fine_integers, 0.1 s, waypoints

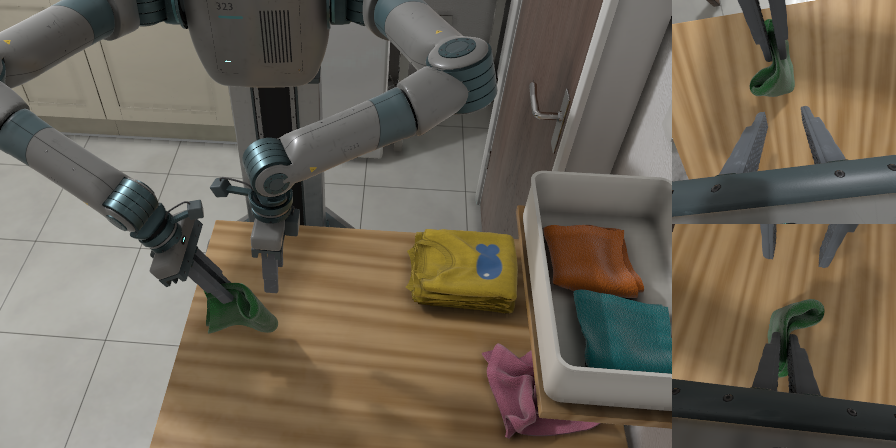R 618 -32 156, 3 50 -86, 100 -7 0, 11. L 623 62 220, 0 -5 -100, -100 7 0, 49. Base. Camera 1388 198 1184, -68 -2 -74, -2 100 -1
61814,-3231,15611,-19953,-18616,-5336,1115,62334,6241,21978,21192,-22683,577,4852,0,0,0

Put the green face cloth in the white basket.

61737,-3189,15643,-19944,-18490,-5447,563,62331,6211,21980,21267,-22546,582,4852,-7,53,3
